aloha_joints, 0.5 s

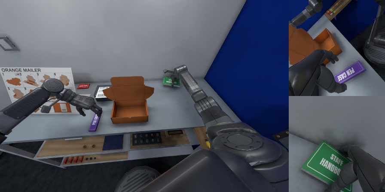R joints 44 45 -15 58 25 -62 29, 587 -588 876, 6 -4 -100, 79 -61 7, 96, tips 15 -17 121, 21 112 121, 4 112 123, -12 112 119, -28 109 99. L joints 78 28 -79 68 113 -80 -78, 500 88 927, 1 0 -100, 42 91 0, 72, tips 15 -3 125, 23 -90 126, 6 -90 125, -10 -40 66, -21 -39 60. Torso joints 315. Base. Head -27 44. Camera 79 -39 1408, 62 -32 -71, -45 -89 1
[1.364, 0.480, -1.386, 1.195, 1.980, -1.403, -1.366, 0.75, 0.015, -0.003, 0.125, 0.023, -0.090, 0.126, 0.006, -0.090, 0.125, -0.010, -0.040, 0.066, -0.021, -0.039, 0.060, 0.763, 0.777, -0.268, 1.015, 0.435, -1.079, 0.500, 1.00, 0.015, -0.017, 0.121, 0.021, 0.112, 0.121, 0.004, 0.112, 0.123, -0.012, 0.112, 0.119, -0.028, 0.109, 0.099, 0.315, 0.000, 0.000, 0.000, -0.470, 0.768]

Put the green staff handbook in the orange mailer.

[1.365, 0.479, -1.386, 1.193, 1.980, -1.404, -1.367, 0.75, 0.015, -0.003, 0.124, 0.023, -0.090, 0.126, 0.006, -0.090, 0.125, -0.010, -0.040, 0.066, -0.021, -0.039, 0.059, 0.774, 0.774, -0.270, 0.999, 0.435, -1.074, 0.492, 0.96, 0.015, -0.014, 0.122, 0.021, 0.109, 0.122, 0.004, 0.101, 0.125, -0.013, 0.102, 0.122, -0.028, 0.103, 0.103, 0.315, 0.000, 0.000, 0.000, -0.473, 0.769]
